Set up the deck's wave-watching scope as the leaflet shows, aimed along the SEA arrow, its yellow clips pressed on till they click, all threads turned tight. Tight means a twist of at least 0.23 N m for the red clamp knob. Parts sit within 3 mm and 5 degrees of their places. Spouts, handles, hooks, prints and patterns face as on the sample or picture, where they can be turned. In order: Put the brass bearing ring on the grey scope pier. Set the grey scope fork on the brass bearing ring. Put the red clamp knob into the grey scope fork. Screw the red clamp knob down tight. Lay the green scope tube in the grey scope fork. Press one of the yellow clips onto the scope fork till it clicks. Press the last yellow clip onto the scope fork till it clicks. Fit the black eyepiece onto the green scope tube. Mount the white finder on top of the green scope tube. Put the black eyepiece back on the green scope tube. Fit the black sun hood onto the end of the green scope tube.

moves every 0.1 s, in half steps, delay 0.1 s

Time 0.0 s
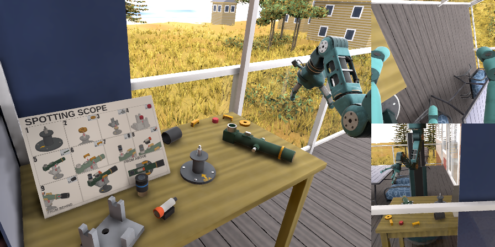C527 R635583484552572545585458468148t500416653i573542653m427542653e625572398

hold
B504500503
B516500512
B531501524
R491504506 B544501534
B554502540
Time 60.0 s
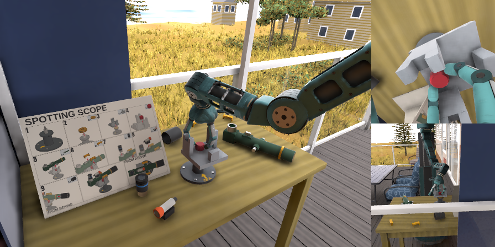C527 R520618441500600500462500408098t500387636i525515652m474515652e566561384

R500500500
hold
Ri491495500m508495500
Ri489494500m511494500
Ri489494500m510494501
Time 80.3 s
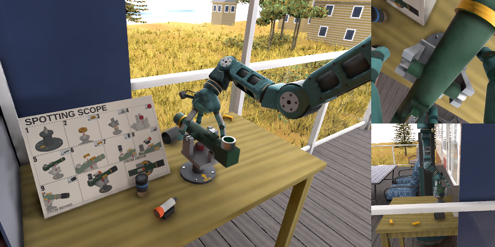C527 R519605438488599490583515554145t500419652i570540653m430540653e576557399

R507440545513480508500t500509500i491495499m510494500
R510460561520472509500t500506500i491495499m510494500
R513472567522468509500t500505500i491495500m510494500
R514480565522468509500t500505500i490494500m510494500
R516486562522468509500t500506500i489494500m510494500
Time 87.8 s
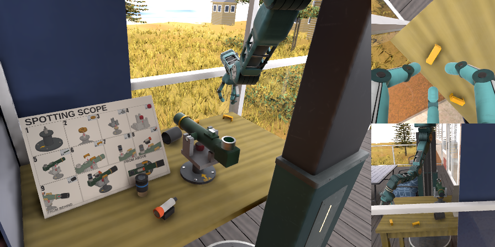C527 R565620554500600500442500418047t500468652i527516652m473516653e561562474

hold
hold
hold
hold
hold
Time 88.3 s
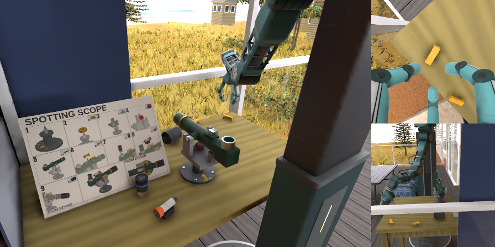C527 R565620554500600500442500418047t500468652i527516652m473516653e561562473

hold
R500506500e500506500
R498522500e500522500
R500538500e500536500
R500544500e500542500
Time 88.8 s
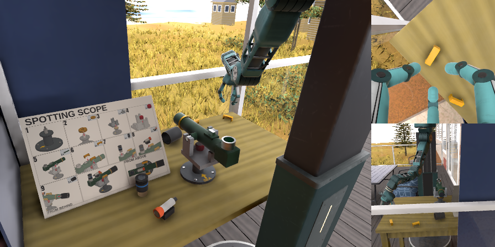C527 R566622554500600500442500418047t500468652i527516652m473516653e561563474

R500540500e500542500
R500528500e500534500
hold
hold
hold
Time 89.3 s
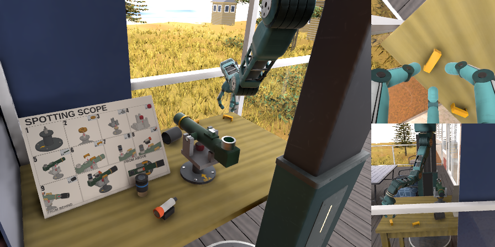C527 R566631554500600500442500418047t500468652i527516652m473516653e561572474

hold
R502508500
R502514500
R502512500
hold
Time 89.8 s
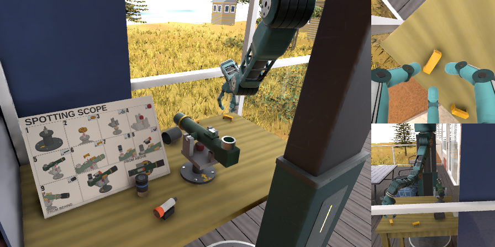C527 R566632554500600500443500418047t500468652i527516652m473516653e561572474

hold
hold
R498526500
R498552500498502498500
R500558498
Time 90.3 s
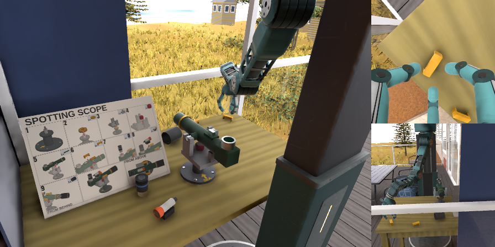C527 R566638554500600499442500419047t500468652i527516652m473516653e560571475

R500546500500500500500
R500528498
hold
hold
R500500500
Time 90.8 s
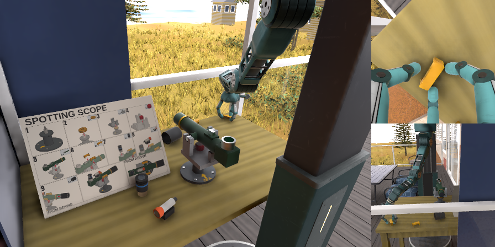C527 R566644554500600499442500419047t500468652i527516652m473516653e560570476

hold
hold
Rt500507500i495497500m505497500
Rt500505502
Rt500505502i495497500m505497500
Rt500505502i496498500m504498500
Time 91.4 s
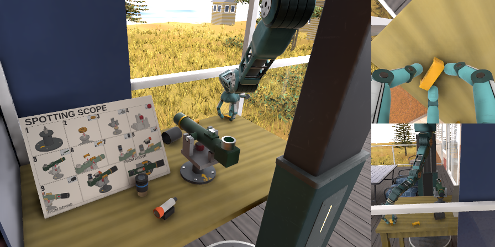C527 R566644554500600499442500419038t500473654i523514653m476514653e560570476

Rt500506501
Rt500507500
Rt500509499
Rt500510498
Rt500511498m501499500
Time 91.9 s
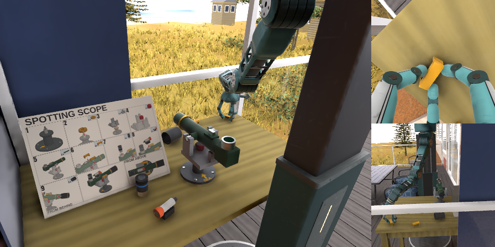C527 R566644554500600499442500419029t500481655i521512653m479512653e560570476

Rt500512496i499499499m502499499
Rt500515494i498499499m503498499
Rt500517492i497498499m504498498
R500494500i496498499m505497498
R500462500t500517492i495497499
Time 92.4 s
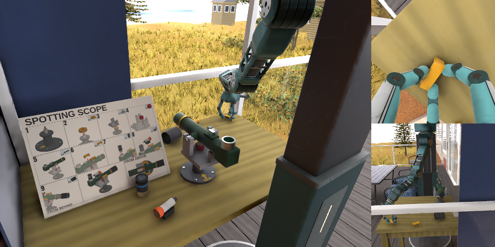C527 R566644554500600499442500419028t500483655i521512653m479512653e560570476

R500432500
R500446500
R500478500
R500498500
hold
